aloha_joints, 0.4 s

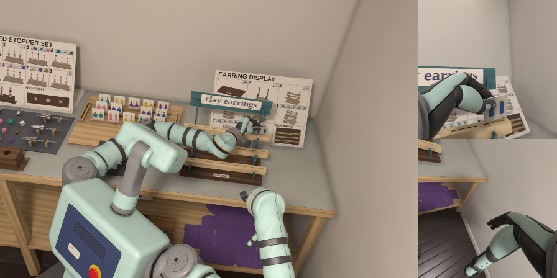R joints 134 121 -60 132 -126 148 -167, 358 -351 195, -23 13 -96, 84 -48 -26, 81, tips 13 -10 103, 18 89 104, 3 90 105. L joints 113 32 -65 83 33 -95 153, 755 -49 207, 81 -39 -44, -59 -58 -56, 0, tips 12 -35 104, 17 -44 106, 3 -44 106. Torso joints 60. Base. Camera -275 -558 1089, 62 44 -65, 65 -75 11
[1.980, 0.551, -1.129, 1.457, 0.569, -1.654, 2.668, 0.00, 0.012, -0.035, 0.104, 0.017, -0.044, 0.106, 0.003, -0.044, 0.106, 2.339, 2.104, -1.041, 2.296, -2.195, 2.576, -2.909, 1.00, 0.013, -0.010, 0.103, 0.018, 0.089, 0.104, 0.003, 0.090, 0.105, 0.060, 0.000, 0.000, 0.000]

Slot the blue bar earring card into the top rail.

[1.975, 0.541, -1.131, 1.438, 0.569, -1.663, 2.665, 0.00, 0.010, -0.045, 0.101, 0.017, -0.036, 0.102, 0.003, -0.039, 0.104, 2.339, 2.104, -1.041, 2.296, -2.195, 2.575, -2.909, 1.00, 0.013, -0.010, 0.103, 0.018, 0.089, 0.104, 0.003, 0.090, 0.105, 0.060, 0.000, 0.000, 0.000]
